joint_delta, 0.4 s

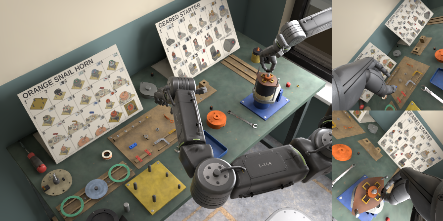R joints 106 48 -113 116 72 -66 67, 489 -162 184, -24 -4 -97, 97 9 -24, 5, tips 13 27 104, 13 52 105, 6 37 55, -8 35 49, -18 35 44. L joints 102 74 -95 107 82 -60 21, 533 324 272, 0 0 -100, -97 26 0, 14, tips 13 -21 104, 13 -58 106, 5 -37 62, -8 -34 55, -18 -33 49. Torso joints 762. Base. Camera -83 862 1164, 51 -43 -74, -66 -76 -1

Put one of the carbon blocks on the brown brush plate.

R541479516533519505499495t501508498i501493498m500500500r500500500l500500500 L501500501499501499499501t500500500i500500500m500500500r500500500l500500499 T499 B500500500
